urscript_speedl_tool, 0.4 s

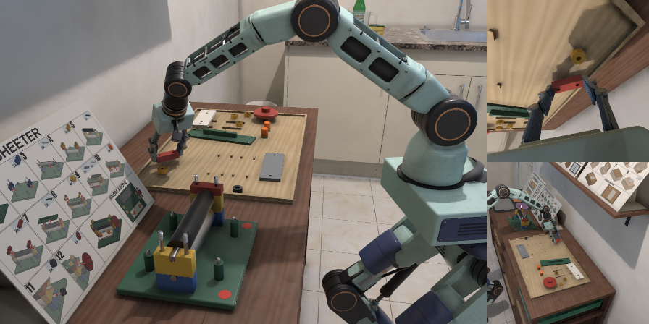R -224 500 1105, -25 87 44, -87 0 -50, 67. Base. Camera 548, 0 44 90, 100 1 0

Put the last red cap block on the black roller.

speedl(in_tool([0.126, 0.066, -0.160, -0.20, 0.32, -0.88]), a=5)
rq_move(155)
set_base([0.000, 0.000, 0.000])
